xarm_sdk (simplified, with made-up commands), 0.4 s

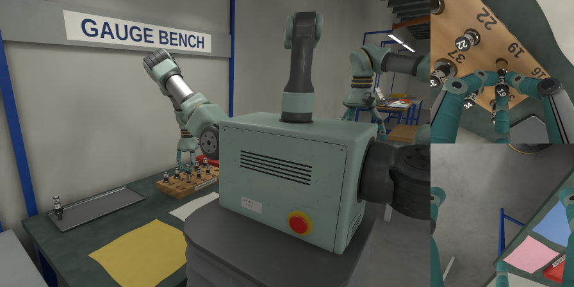R 453 -21 1181, 0 0 -100, 0 100 0, 142, tips 0 -82 147, 71 41 147, -71 41 147. L 259 589 962, 0 0 -100, -26 -96 0, 10, tips 0 12 146, 11 -7 146, -12 -8 146. Base. Camera -481 -213 1372, 73 63 -26, 65 -76 0
right.set_servo_cartesian([452.8, -20.7, 1181.2, -179.9, -0.2, 179.8])
right.set_gripper_position(850)
right.move_thumb(0.0, -81.8, 146.7)
right.move_index(70.7, 40.8, 146.7)
right.move_middle(-70.7, 40.8, 146.7)
left.set_servo_cartesian([259.0, 588.6, 961.6, 179.9, -0.2, -15.3])
left.set_gripper_position(61)
left.move_thumb(0.0, 11.8, 146.1)
left.move_index(11.0, -6.8, 145.5)
left.move_middle(-12.3, -7.5, 146.1)
base.move(0.0, 0.0, 0.0)

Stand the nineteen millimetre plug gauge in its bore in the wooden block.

left.set_servo_cartesian([259.0, 588.3, 959.1, 179.6, 0.3, -15.3])
left.set_gripper_position(79)
left.move_thumb(0.0, -9.9, 133.1)
left.move_index(-14.6, 8.1, 125.8)
left.move_middle(14.7, 9.3, 125.2)
base.move(0.0, -0.1, 0.0)
